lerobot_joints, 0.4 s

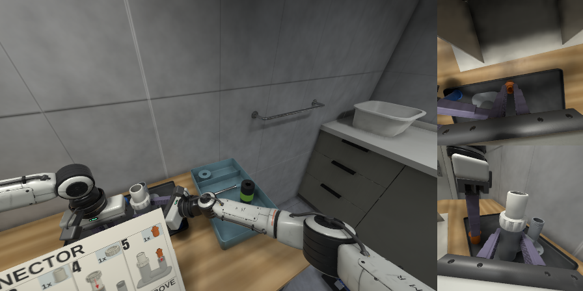R joints 60 -2 -90 55 -36 19 -86, 515 270 75, 16 94 -31, 99 -17 0, 51. L joints 92 64 -109 110 85 -74 -109, 413 314 57, 0 -1 -100, -41 91 -1, 18. Torso joints 376. Base. Camera 160 0 567, 85 0 -53, 0 -100 0
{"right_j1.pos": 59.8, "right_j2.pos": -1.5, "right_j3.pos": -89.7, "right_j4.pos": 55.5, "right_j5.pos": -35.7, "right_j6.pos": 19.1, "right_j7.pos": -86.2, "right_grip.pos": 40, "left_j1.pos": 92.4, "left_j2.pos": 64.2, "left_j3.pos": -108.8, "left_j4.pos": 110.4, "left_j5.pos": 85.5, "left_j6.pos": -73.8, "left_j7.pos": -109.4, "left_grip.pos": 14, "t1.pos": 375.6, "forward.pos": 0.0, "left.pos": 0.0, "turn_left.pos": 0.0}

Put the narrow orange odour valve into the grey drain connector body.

{"right_j1.pos": 59.8, "right_j2.pos": -1.5, "right_j3.pos": -89.7, "right_j4.pos": 55.5, "right_j5.pos": -35.7, "right_j6.pos": 19.0, "right_j7.pos": -86.1, "right_grip.pos": 23, "left_j1.pos": 94.5, "left_j2.pos": 64.6, "left_j3.pos": -107.2, "left_j4.pos": 111.3, "left_j5.pos": 87.2, "left_j6.pos": -77.2, "left_j7.pos": -104.6, "left_grip.pos": 10, "t1.pos": 375.7, "forward.pos": -0.1, "left.pos": 0.0, "turn_left.pos": 0.0}
